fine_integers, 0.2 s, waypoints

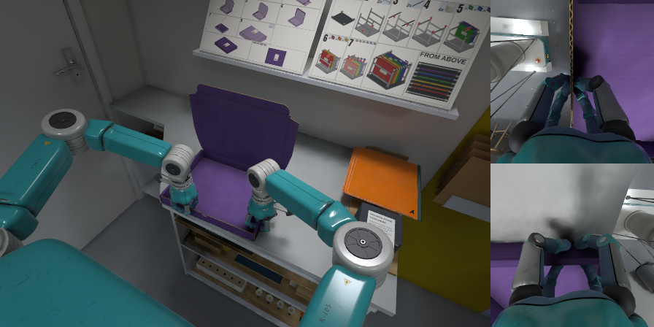R 517 -98 18, -1 -5 -100, -75 67 -3, 12, tips 0 -12 115, 14 0 116, 0 13 117, -13 0 117. L 448 136 21, 0 2 -100, 66 75 1, 0, tips 0 6 121, 7 0 123, 0 -8 122, -7 0 123. Base. Camera 78 -230 678, 68 31 -67, 46 -89 6
51706,-9849,1841,12704,-28406,726,1193,0,-1220,11516,1367,0,11610,0,1313,11697,-1327,0,11713,44813,13600,2140,-11124,-29324,-233,42,0,629,12130,705,0,12322,0,-753,12183,-715,0,12284,0,0,0

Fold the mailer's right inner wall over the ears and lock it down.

51706,-9633,1916,12444,-27850,2747,0,0,-280,10868,-1024,0,9865,0,-1000,9915,931,0,9906,44821,13333,2070,-11230,-29321,-164,0,0,-2183,9620,-3476,0,7729,0,2941,8184,3285,-100,7887,19,0,0
